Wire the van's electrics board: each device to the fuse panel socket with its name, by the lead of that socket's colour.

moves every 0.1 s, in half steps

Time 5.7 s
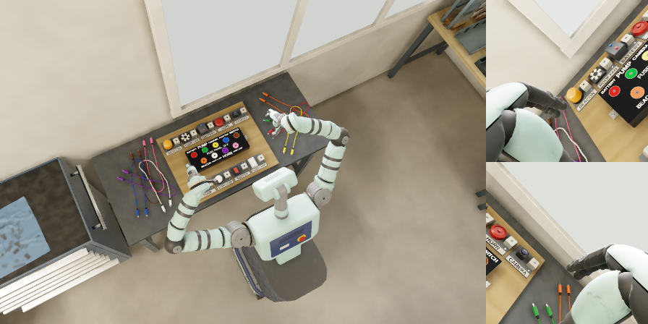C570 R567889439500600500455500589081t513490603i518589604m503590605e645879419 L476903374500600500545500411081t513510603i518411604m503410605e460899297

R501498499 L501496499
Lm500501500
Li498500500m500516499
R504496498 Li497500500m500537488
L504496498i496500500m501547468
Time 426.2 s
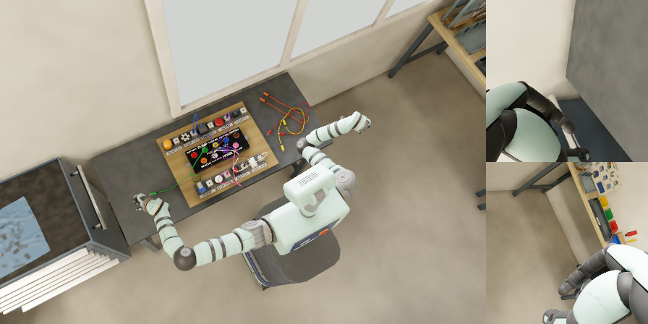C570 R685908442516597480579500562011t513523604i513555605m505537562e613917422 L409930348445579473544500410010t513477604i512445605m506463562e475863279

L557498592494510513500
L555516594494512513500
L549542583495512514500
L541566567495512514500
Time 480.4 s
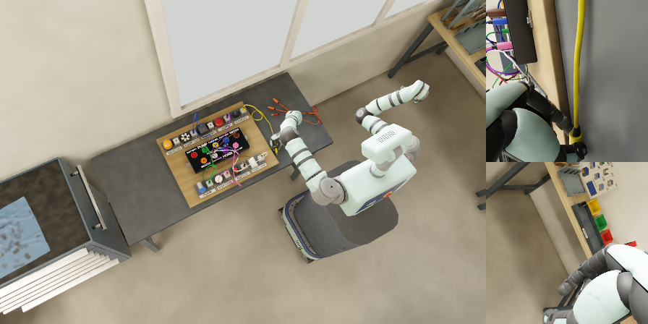C570 R766908487516597480579500561011t513523604i513555605m505537562e694917467 L584966436511569428599499515001t513471603i513450604m505464559e587884420

L501492499t501491497i501508497m500500497
L501482499t502489496i502510496
L503470500t501496499i501504499m500500497
L503460500
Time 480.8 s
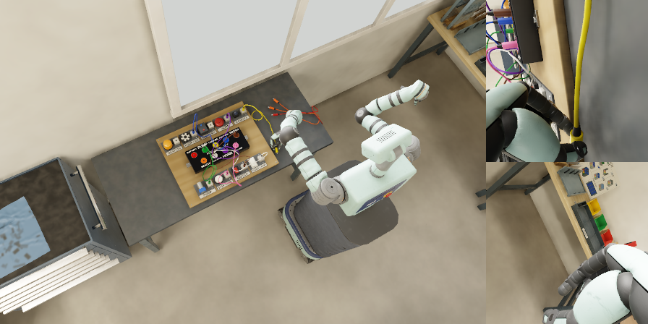C570 R766908487516597480579500561011t513523604i513555605m505537562e694917467 L584962436511569428599499515001t513471603i514450604m505464555e586880419

L503450500t500496499i500504499e488466492
L503446500t500492498i500508498m500499499e490462491
L501454499m500499499e493468493
L501466499t501490497i502510497e494478495
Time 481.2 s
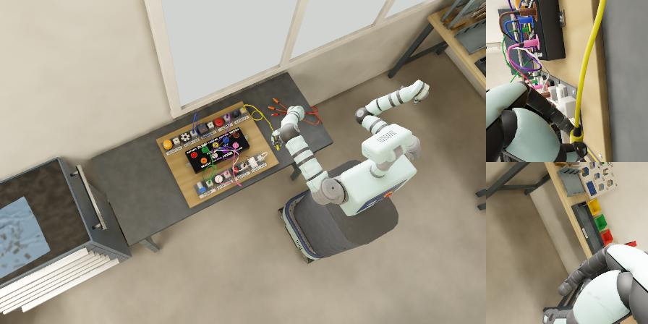C570 R766908487516597480579500561011t513523604i513555605m505537562e694917467 L584953436511569429599499515002t513471603i513450604m505463554e585872418

L503480500t501493497i502508497m500499499
Lt501494498i501507498
hold
Lt501493498
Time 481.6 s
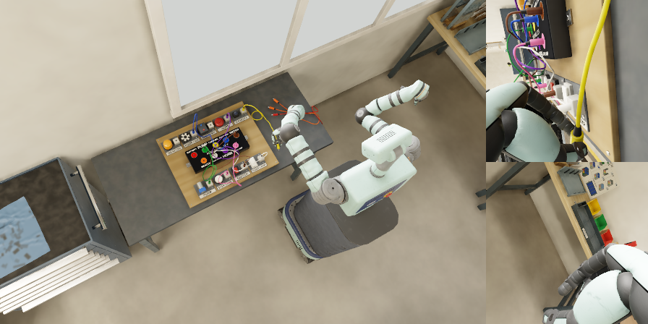C570 R766908487516597480579500561011t513523604i513555605m505537562e694917467 L584950436511569428599499515002t513471603i513450605m505462553e585870418

Li501508497
L503496500
L504478498503502503500
L500456497507508504500
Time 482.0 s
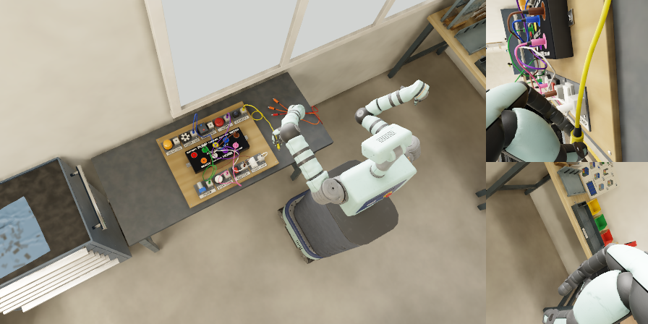C570 R766908487516597480579500561011t513523604i513555605m505537562e694917467 L584948436510570429599500514003t513471603i513451604m506462553e585868418

L486432495519514503500
L469416493533516503500t501490497i502509497e442424433
L447426487545516503500t501487496i502512496e420440406
L430450485553514505500t501485495i502514495e408470387
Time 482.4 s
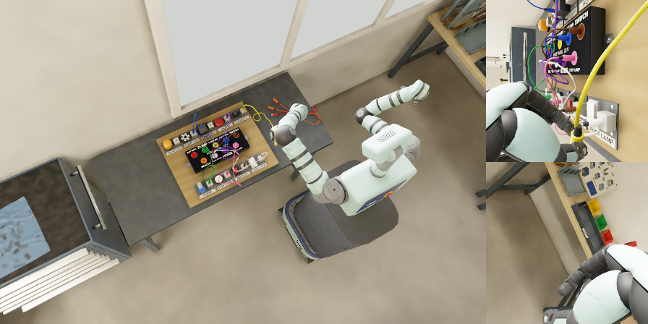C570 R766908487516597480579500561011t513523604i513555605m505537562e694917467 L576933435501585447600500503002t513471603i514450604m506462553e574853404

L427472485557510503500t501484494i502516493
L434484486558508501500t502482493i503518492
L443492486559508500500t502484494i503517493
L448496486558506499500t502486495i502514494
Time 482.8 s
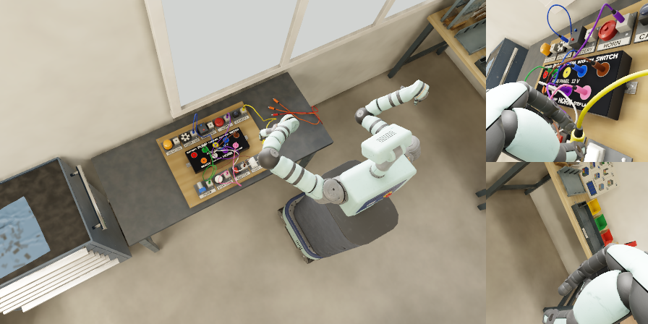C570 R765908487516597480579500561011t513523604i513555605m505537562e694917467 L561930434499599489600501496001t512470603i516451605m506462552e557854378

L448500486558504499500t503484494i500516493
L451502485561504498500t504482493i503518492
L455504487561504498500t504481492
L460506488559502497500
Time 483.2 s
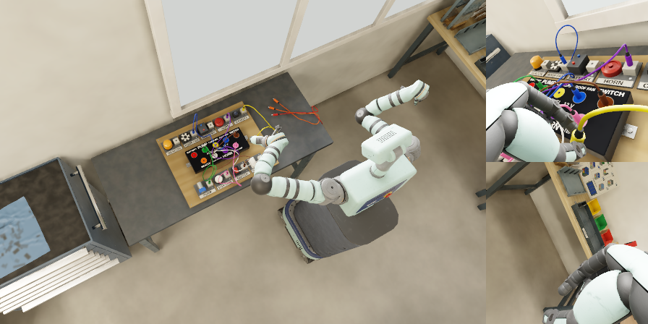C570 R766908487516597480579500561011t513523604i513555605m505537562e695917467 L549930433501594534600501493000t511470603i520452605m506462552e551860352

L464510489557502497500t505481492i498519491
L470512492548502498500e504526439
L478512494537502498500t510483493i498520490e502540450
L486508495525500499500t511481493i503520491e501550457
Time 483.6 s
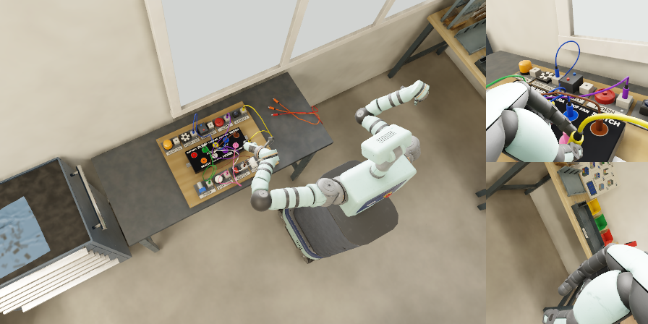C570 R766908487516597480579500561011t513523604i513555605m505537562e695917468 L542932432505576565600501492000t509470603i513451605m506462552e551867338

L493502496e500530470
L500500497504500501500e501512490
L503498500t503485494i503514494e500502497
Lt499492497i501508497e500502494
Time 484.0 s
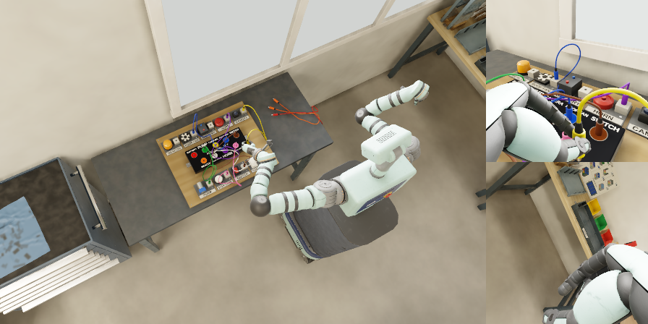C570 R766908487516597480579500561011t513523604i513555605m505537562e695917467 L541933432505572569600502492001t517470604i514451605m506462552e551871334

hold
Lt498492498
hold
hold
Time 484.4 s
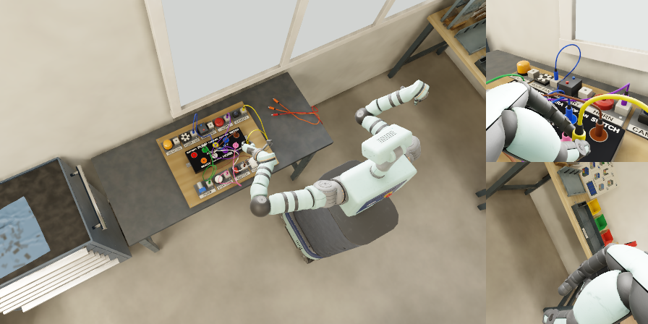C570 R766908487516597480579500561011t513523604i513555605m505537562e694917467 L541933432505572569600502492002t515471604i513451605m506462552e551871334

hold
hold
B504506500
B512517500
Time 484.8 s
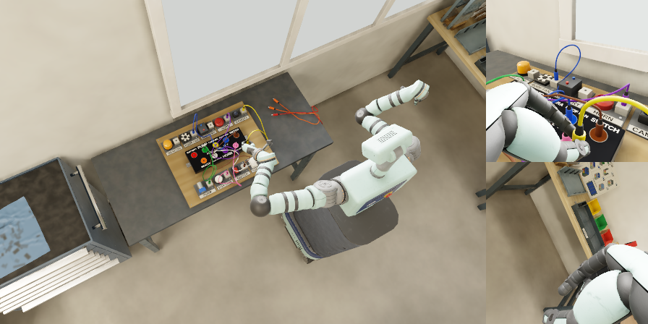C570 R765908487515597480579500561011t513523604i513555605m505537562e693917467 L541932432504572569600502492002t515471604i513451605m506462552e550871334

Lt499491497 B520529500
B526538500
B529543500
B530545500
